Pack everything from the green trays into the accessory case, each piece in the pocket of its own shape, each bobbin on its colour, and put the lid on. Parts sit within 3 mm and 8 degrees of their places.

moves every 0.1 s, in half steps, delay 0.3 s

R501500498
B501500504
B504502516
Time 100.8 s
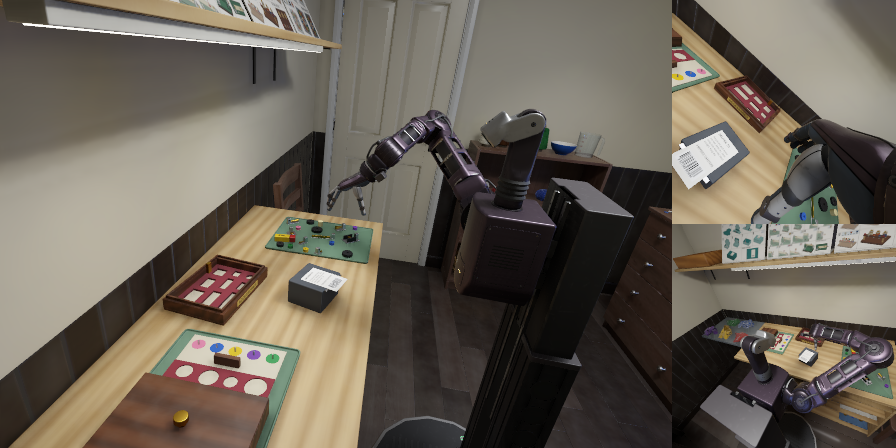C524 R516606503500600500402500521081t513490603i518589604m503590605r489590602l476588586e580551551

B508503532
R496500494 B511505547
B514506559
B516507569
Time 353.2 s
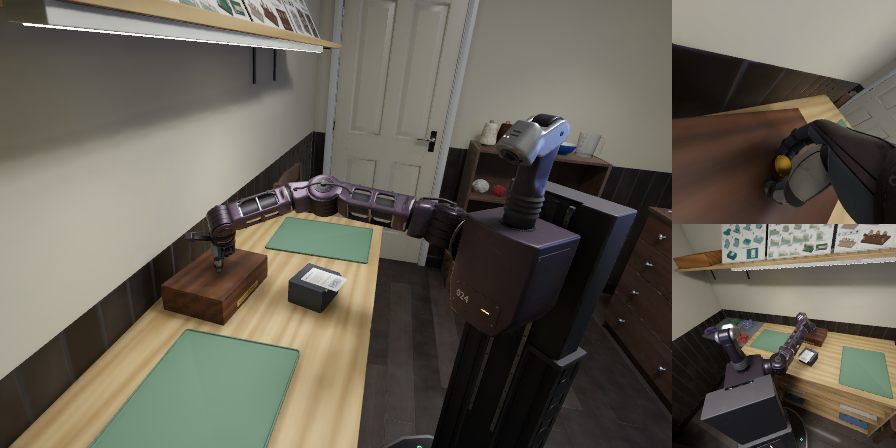C524 R428649484499600497474503597035t513516604i520564605m505563605r491535552l482533547e500588478

R504416499r500501501l501500501e506440487
R504434499e506454487
R504464499
hold
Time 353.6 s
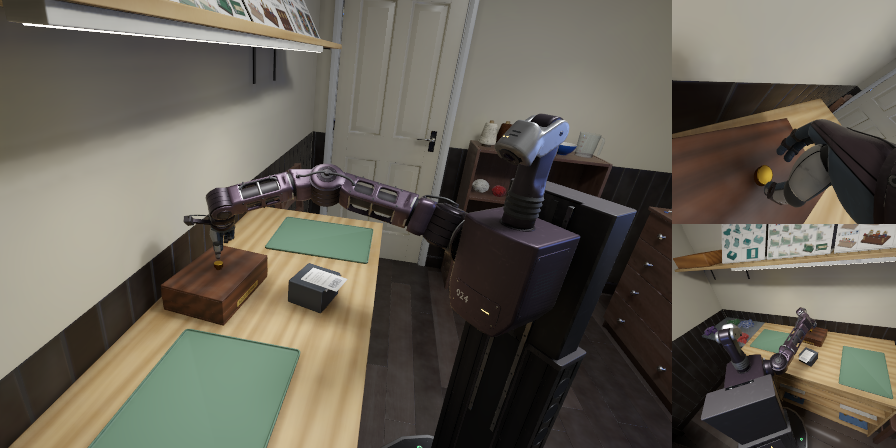C524 R428635484499600497474503597034t513516604i520563605m505563605r491533555l482533549e501581478

R503498499l500499501
hold
R503498499
hold
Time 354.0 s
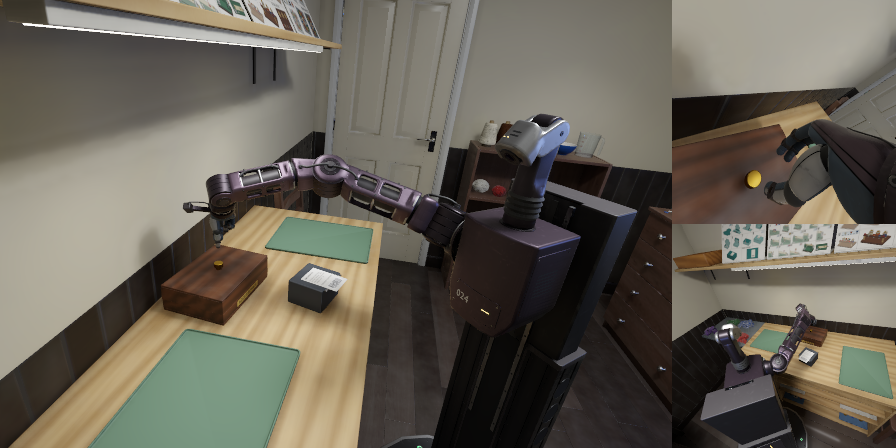C524 R428629484499600497474503597034t513516604i520563605m505563605r491534555l482533549e502574477

hold
hold
hold
hold
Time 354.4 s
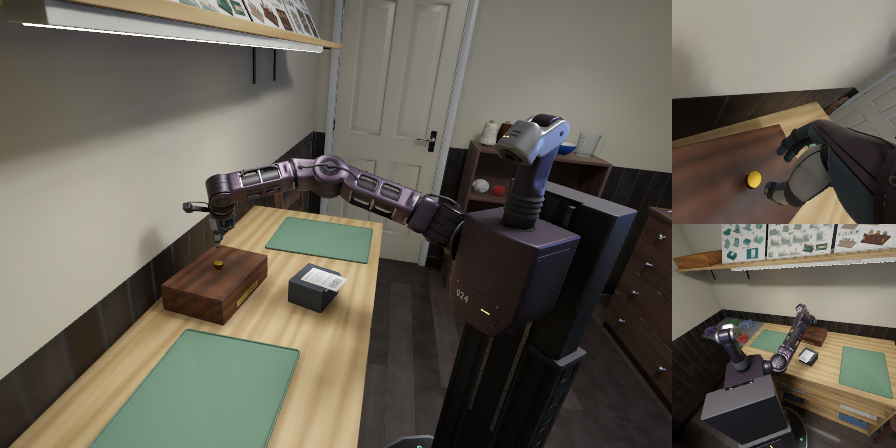C524 R428629484499600497474503597034t513516604i520563605m505563605r491534556l482532550e502575477

hold
hold
hold
hold
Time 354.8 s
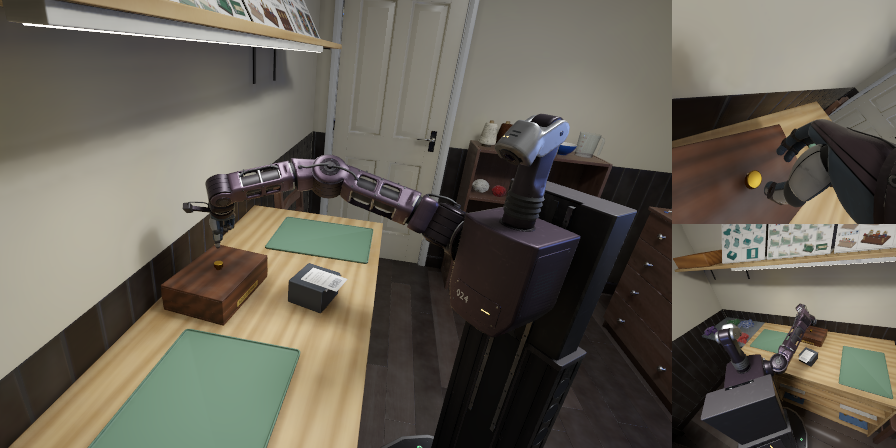C524 R428629484499600497474503597034t513516604i520563605m505563605r491534556l482532550e502575477

done
